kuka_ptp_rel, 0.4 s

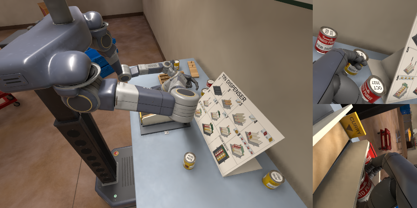R joints 7 76 -108 74 -52 66 41, 331 96 80, 1 48 -88, -100 -2 -2, 47, tips 16 12 124, 24 74 125, 6 74 125, -11 43 56, -22 42 51. L joints 48 27 -47 63 93 -58 -11, 567 149 86, 0 -93 -38, -100 0 0, 81, tips 15 1 124, 24 -95 125, 6 -95 125, -10 -40 66, -21 -39 60. Torso joints 672. Base. Camera 247 -596 720, 9 71 -69, 98 -17 -5

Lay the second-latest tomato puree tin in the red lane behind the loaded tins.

R: PTP_REL {A1 -0.22, A2 -0.95, A3 -0.44, A4 -0.82, A5 -0.35, A6 -0.36, A7 -0.76}
R: GRIP(32.2)
L: GRIP(81.0)
